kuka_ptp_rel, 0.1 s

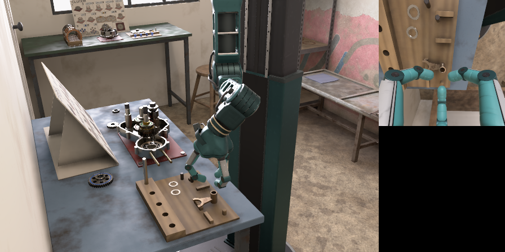R joints -50 -3 105 -41 -105 -92, 308 165 873, 0 -1 -100, -68 74 0, 31, tips 0 -27 138, 19 11 136, -19 11 136. Torso joints 789. Base. Camera 933 766 1451, -61 -67 -43, -73 68 -3

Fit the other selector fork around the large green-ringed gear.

GRIP(29.1)
SET_middle({middle_x -0.4, middle_y -0.3, middle_z -1.1})
